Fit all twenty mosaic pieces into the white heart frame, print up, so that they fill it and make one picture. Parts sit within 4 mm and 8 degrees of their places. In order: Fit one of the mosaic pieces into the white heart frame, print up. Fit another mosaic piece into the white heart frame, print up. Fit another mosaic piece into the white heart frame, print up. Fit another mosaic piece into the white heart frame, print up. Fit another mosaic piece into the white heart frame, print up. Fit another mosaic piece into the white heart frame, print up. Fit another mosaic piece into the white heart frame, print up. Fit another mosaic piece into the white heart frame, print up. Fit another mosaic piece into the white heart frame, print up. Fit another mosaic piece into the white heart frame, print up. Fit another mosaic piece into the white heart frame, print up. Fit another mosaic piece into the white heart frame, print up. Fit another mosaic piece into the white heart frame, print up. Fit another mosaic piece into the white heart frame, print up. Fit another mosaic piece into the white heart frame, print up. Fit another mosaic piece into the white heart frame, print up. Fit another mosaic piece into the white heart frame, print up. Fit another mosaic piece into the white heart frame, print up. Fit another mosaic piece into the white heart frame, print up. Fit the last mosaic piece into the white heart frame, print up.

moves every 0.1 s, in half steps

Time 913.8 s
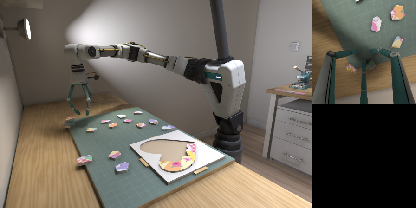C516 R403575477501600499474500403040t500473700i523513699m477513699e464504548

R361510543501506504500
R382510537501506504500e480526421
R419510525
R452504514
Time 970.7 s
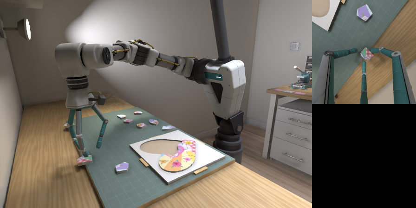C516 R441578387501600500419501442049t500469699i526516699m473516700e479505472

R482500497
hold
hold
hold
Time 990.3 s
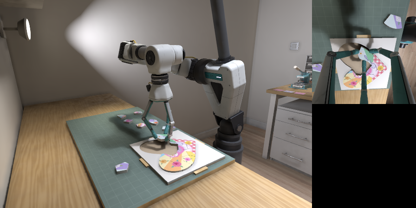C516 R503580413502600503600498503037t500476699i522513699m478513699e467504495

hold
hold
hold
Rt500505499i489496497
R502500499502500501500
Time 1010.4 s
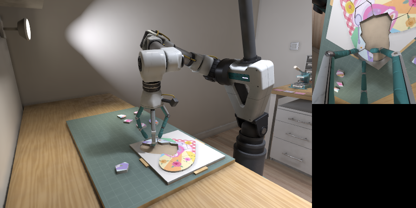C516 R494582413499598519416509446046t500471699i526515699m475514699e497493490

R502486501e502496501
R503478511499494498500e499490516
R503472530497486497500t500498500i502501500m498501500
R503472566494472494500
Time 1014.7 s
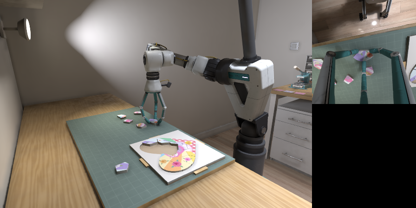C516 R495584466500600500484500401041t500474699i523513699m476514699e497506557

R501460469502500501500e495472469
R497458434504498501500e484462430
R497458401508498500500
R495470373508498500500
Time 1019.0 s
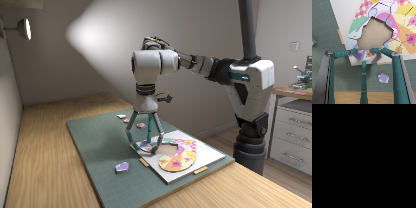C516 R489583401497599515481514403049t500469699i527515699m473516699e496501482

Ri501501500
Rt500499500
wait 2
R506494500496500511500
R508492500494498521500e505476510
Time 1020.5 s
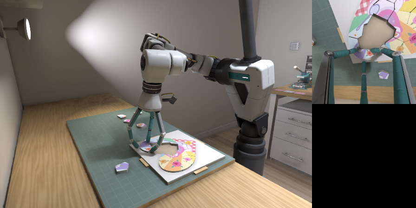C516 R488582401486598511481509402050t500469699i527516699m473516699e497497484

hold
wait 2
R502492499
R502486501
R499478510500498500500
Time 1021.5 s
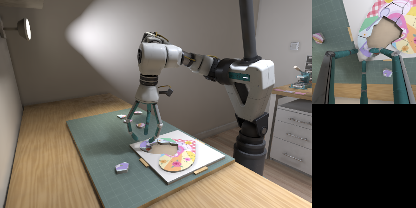C516 R486577409488599510485509401043t500473699i525514699m476514699e495495494

R451486625497480491500t500503499i497498499m504498499
R449494631497478491500t500507498i491495498m509494497
R449498633497478491500t500500501i500500501m501499500e486524642
R449498633496480493500t500503500i496498500m503498500e496524637
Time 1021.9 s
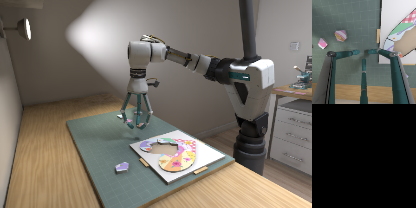C516 R478576429492599506496506400029t500478698i519511698m483510697e491497519

R451498632496480493500t500497501i503502501m495503502e505524633
R449500631496480493500e511534629
R450502629496480493500i503502501e517534620
R455506620496482493500
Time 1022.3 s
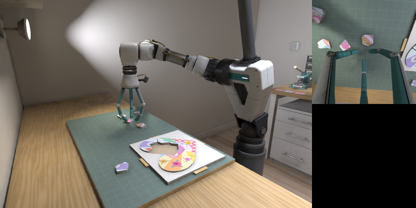C516 R468576455497600502511502401038t500475699i522513699m478512700e493502543

R461508605498484493500t500499500
R473508573499488496500
R485504543501492498500
R497500518
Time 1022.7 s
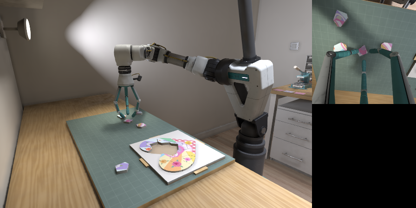C516 R462578470500600500519500402039t500474699i522513699m478513700e496507556

hold
R502498501
hold
hold
R502508499
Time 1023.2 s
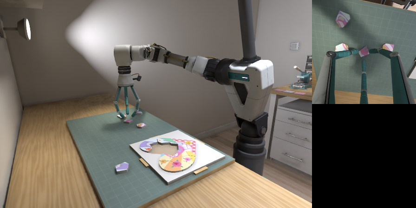C516 R462578471500600500519500402039t500474699i522513699m478513700e496507556

R502518499
R502528499
R502532499
R502526499
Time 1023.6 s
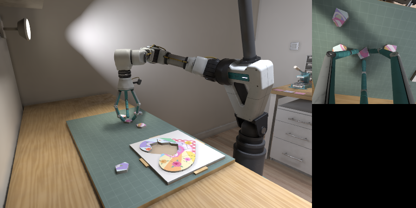C516 R462583471500600500519500402039t500474699i522513699m478513700e496509556

R502518499
R502510499
hold
hold
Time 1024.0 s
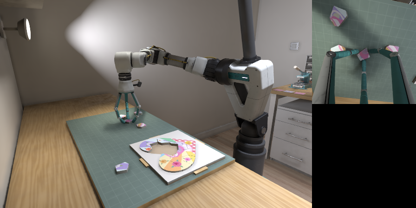C516 R462586471500600500519500402039t500474699i522513699m478513700e495510556

hold
Rt500504500i496497500m504498500
hold
Rt500504500i496498500m505498500
Rt500499500i499500500m501499500
Rt500504499i494497498m506496498
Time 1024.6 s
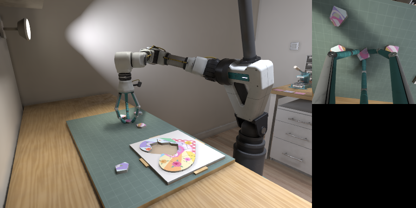C516 R462586471500600500519500402032t500476699i519511700m481511700e495510556

Rt500509497i489494496m511493496
hold
Rt500507498
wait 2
R502490499
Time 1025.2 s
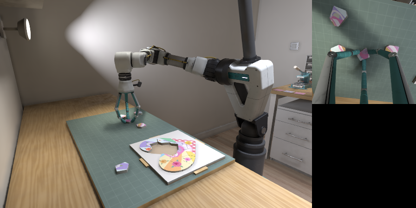C516 R462586471500600500519500402029t500478699i518510699m482511699e495510556

R502482499e502488499
R509468490500506500500
R518460476500514500500
R536456450501528498500
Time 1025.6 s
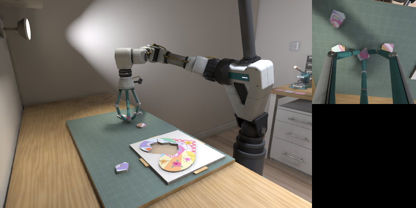C516 R464580468500600500514500401029t500478699i518510699m482511699e496507555

R554460425501544496500
R571470405502556494500e485462420
R579480392504564493500
R583490387504566493500
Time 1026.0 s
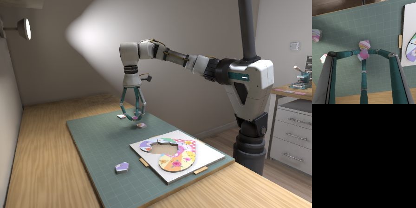C516 R474576454503600501486501401029t500478699i518510699m482511699e493501543

R583496385504568493500e489470398
R583498385504568493500e495472394
R583498385504570493500e501470394
R585498386506570494500e504474390
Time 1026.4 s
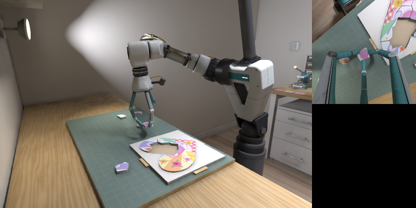C516 R488576434508600502447506415029t500478699i518510699m482511699e492495523

R583500385506570494500e512474386
R583506385508568494500
R583510387508566494500
R578514396507562496500
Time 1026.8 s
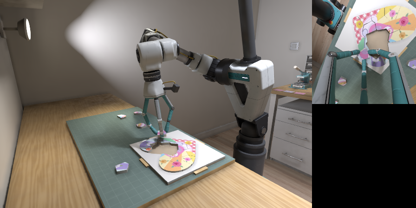C516 R504577412513599503415513448029t500478699i518510699m482511699e495490502

R567516412507554498500e522496408
R547514437505538497500e518500434
R528510463502524499500
R514504483
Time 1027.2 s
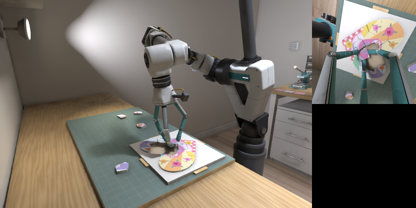C516 R512580401515599503406515469029t500478699i518510699m482511699e499490489

R506502494498504499500
R502498499
hold
hold
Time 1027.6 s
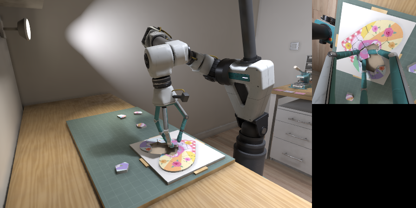C516 R512580400516599502406516470029t500478699i518510699m482511699e499490489

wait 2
R504500499
R504502499501500502500
R504504499
R502506499
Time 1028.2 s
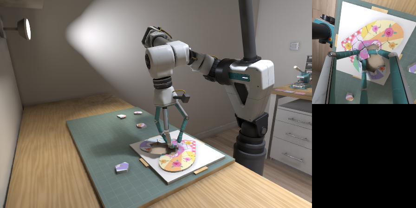C516 R512581400515599503406515470029t500478699i518510699m482511699e499490488

R502506499
R502508501
R504508501
R504508499
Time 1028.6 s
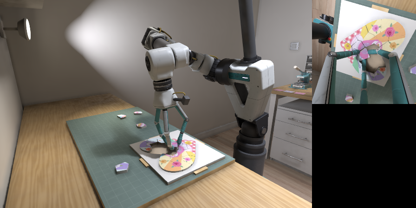C516 R512582401515599503406515470029t500478699i518510699m482511699e499490488

R504506499
R504502499
hold
Rt500505499i493496498m508495497
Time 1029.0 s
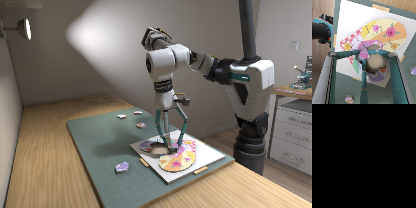C516 R512583401515599503406515470029t500478699i518510699m482511699e498491488

Rt500502499i498499499m503498499
Rt500499500i501500500m499500500
Rt500499500i501501500m499501500
Rt500498500i501501500m498501500
R504498499t500498500i502501500m498501500
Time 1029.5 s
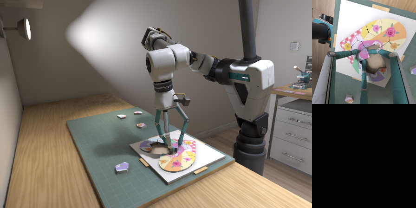C516 R512583401515599503406515470033t500477699i519511699m480512699e498491488

Rt500498500
Ri503501500m498501500
Rm498501500
Rt500499501
hold
Ri501501500
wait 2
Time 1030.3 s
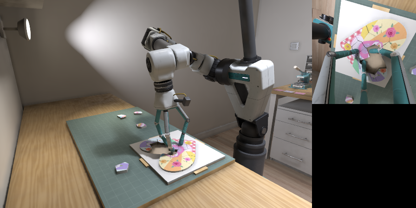C516 R513583401515599503406515470041t500473700i523513699m477514699e498491488

R501496498492500500500
R501496498482502499500
R500494500475502499500
R502494501473502498500
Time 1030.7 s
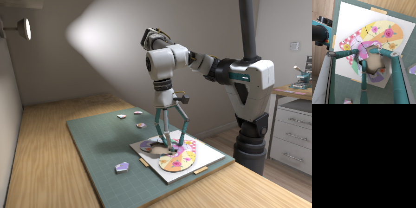C516 R512583400515599495406513469041t500473700i523514699m477514699e497491494

R502496499
R507498498490500499500
R511500497
R513498500e502496501
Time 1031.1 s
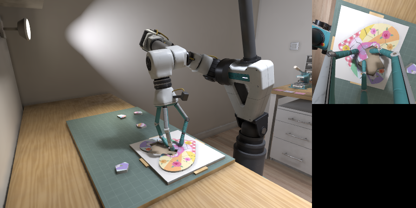C516 R513582399516598486406511468041t500473700i523514699m477514699e495492499

R510498501
hold
R502498501
R498498499
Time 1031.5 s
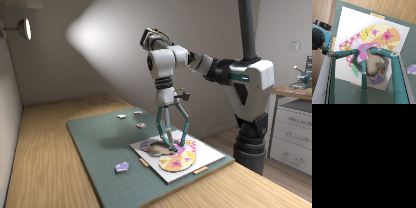C516 R514582399516598486406511468041t500473700i523514699m477514699e496490499

hold
hold
hold
R502498501
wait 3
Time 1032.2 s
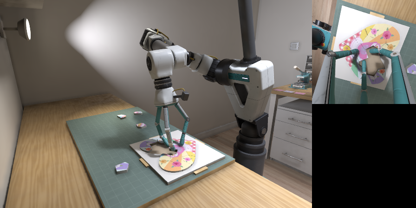C516 R513582400516598486406511468041t500473700i523514699m477514699e495491499

R502492499
R502486501
R495478509499498502500
R486472525501492502500t500499500i501500500m499500500
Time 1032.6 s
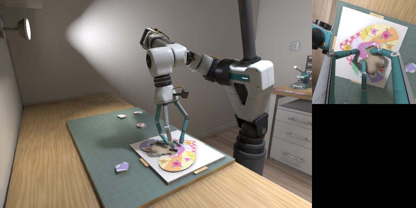C516 R512580400515598486406510467041t500473700i524514699m477514699e496490500

R465470552500482506500
R446472580500472508500t500499500e486504573
R428480604499464510500e485510598
R421486616501458511500e486520607
